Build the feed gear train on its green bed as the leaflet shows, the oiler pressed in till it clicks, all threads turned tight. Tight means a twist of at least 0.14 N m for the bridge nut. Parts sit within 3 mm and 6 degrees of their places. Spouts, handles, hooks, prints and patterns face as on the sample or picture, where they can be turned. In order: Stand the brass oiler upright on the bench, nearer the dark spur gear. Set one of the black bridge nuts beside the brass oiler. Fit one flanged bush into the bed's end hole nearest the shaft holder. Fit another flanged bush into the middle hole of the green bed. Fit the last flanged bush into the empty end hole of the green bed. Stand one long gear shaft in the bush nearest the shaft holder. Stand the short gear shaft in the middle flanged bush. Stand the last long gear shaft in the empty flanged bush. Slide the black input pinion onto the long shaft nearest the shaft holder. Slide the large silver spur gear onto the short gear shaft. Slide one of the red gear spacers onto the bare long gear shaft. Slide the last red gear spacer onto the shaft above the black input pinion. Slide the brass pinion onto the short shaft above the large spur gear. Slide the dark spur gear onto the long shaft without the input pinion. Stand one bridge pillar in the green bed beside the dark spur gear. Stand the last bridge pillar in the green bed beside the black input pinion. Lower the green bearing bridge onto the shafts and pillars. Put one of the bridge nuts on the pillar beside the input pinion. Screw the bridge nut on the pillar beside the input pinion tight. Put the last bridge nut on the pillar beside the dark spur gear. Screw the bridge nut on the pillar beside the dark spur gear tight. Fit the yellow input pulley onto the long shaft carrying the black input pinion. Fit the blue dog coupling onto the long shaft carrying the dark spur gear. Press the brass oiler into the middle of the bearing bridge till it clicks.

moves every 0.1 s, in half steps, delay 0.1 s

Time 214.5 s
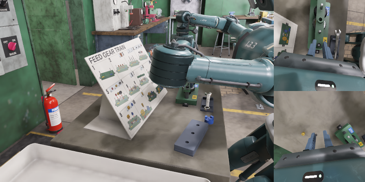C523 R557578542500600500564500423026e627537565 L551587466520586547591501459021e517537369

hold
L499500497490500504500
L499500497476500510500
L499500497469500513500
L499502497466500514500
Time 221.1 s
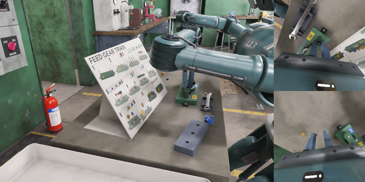C523 R557578542500600500564500423026e627537565 L550588465500600499402499479019e519536397

L500498500502382501500
L500498500500380500500
L500500500500380500500e505476498
L500500500500380500500
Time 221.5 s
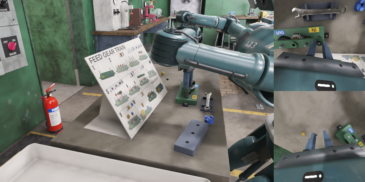C523 R557578542500600500564500423026e627537565 L550588465499600500462500407022e520531397

L500500500500380500500
L500500500500380500500
L500500500500382500500
L500498500500382500500e509472499
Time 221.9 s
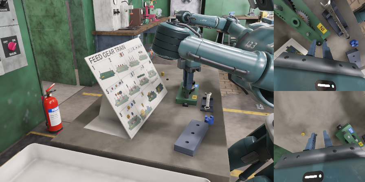C523 R557578542500600500564500423026e627537565 L550588465500600500546500411022e521527396

L500500500500380500500
L500500500500380500500
L500500500500380500500
L500500500502380501500e513470501
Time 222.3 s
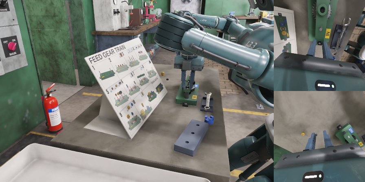C523 R557578542500600500564500423026e627537565 L550588465500600500597500477022e523521396

L500500500499380502500
L500498500500380500500
L500498500500380500500e518464503
L500500500500382500500
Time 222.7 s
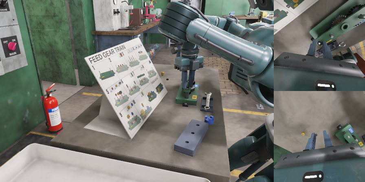C523 R557578542500600500564500423026e627537565 L550588465500600500580500560022e526514396

L500500500500382500500
L500500500500380500500
L500500500499380502500
L500500500499380502500
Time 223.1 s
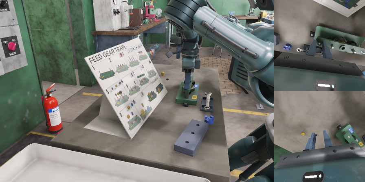C523 R557578542500600501564500423026e627537565 L550588465499600500507500600022e531507398

L500500500500382500500e534460508
L500500500500416500500
L500498500500462500500
hold
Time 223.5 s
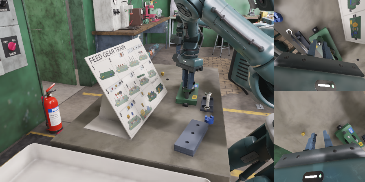C523 R557578542500600500564500423026e627537565 L550588465499600500449500586022e536501399

hold
L500500500500504500478
L500500500500516500500
L500500500500554500500
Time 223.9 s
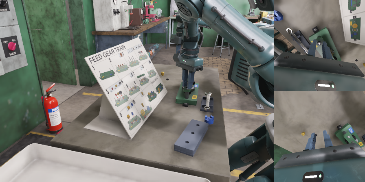C523 R557578542500600500564500423026e627537565 L550588465499600500453500588013e535501399

L500502500500594500500
L500502500501614498500
L500502500501618498500
L500502500500618500500
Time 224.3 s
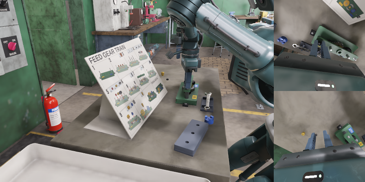C523 R557578542500600500564500423026e627537565 L550588465500600500526500597012e529509397

L501502498500618500500
L501502498500618500500
L501502498500618500500e484528497
L501502498500618500500
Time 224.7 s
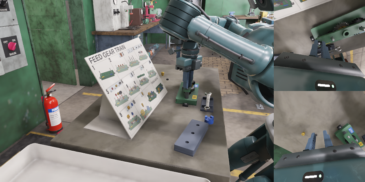C523 R557578542500600500564500423026e627537565 L550588465499600501590500544012e525516396

L501502498498618499500
L501502498498618499500
L499502497498618499500
L499502497500618500500
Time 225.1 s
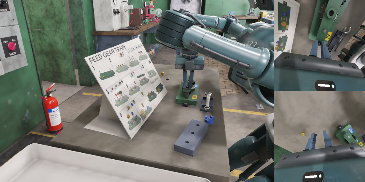C523 R557578542500600500564500423026e627537565 L550588465499600500592501461012e522522396

L499502497500618500500e493520497
L499502497498618499500
L499502497498618499500
L498502499500618500500
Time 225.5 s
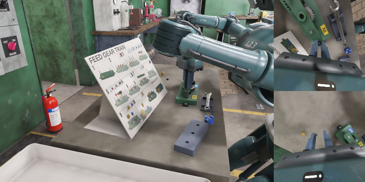C523 R557578542500600500564500423026e627537565 L550588465500600500531500405012e521527396

L498502499500618500500
L498502499500620500500
L498502499499618502500
L498502499499618502500e497512501
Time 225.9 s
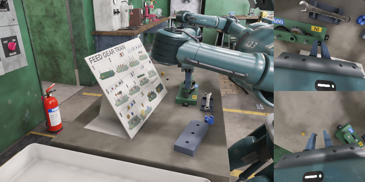C523 R557578542500600500564500423026e627537565 L550588465500600500448500415012e519533396

L498502499500618500500
L497502501500618500500
L497502501499610502500
L499500502500572500500
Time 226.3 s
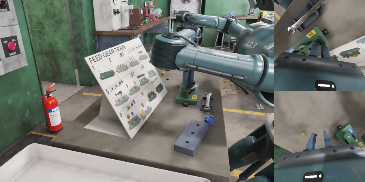C523 R557578542500600500564500423026e627537565 L550588465500600500402500481012e519536397

hold
hold
hold
L499500502500496500510
L499500502500484500500
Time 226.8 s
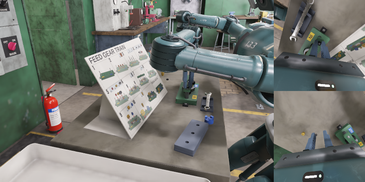C523 R557578542500600501564500423026e627537565 L550588465500600500400500493012e519536397

L500500500499446502500
L500500500499406502500
L500500500502386501500e503480497
L500500500502380501500
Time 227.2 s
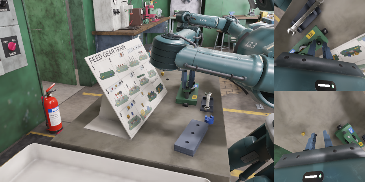C523 R557578542500600500564500423026e627537565 L550588465499600500414499449022e519534397

L501500498500380500500
L500500500500380500500
L500500500500380500500e505476498
L500500500500380500500
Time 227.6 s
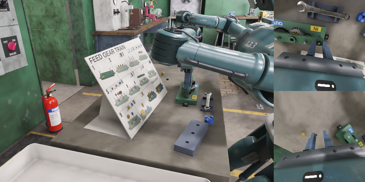C523 R557578542500600500564500423026e627537565 L550588465499600500484500401022e520530396

L500500500500382500500
L500500500500380500500
L500500500502380501500e510470498
L500500500502380501500
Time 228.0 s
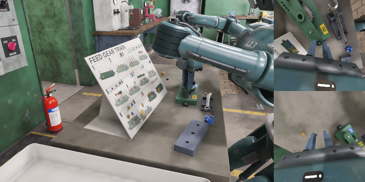C523 R557578542500600500564500423026e627537565 L550588465500600500565500424022e522525396

L500500500500380500500
L500500500500380500500
L500500500500382500500
L500500500500382500500e514466502
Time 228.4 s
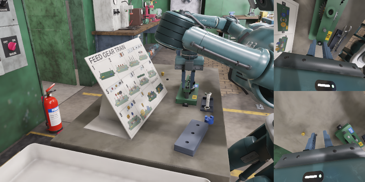C523 R557578542500600500564500423026e627537565 L550588465499600500600501500022e524519396

L500500500500380500500
L500500500500380500500
L500500500500380500500
L500500500500380500500
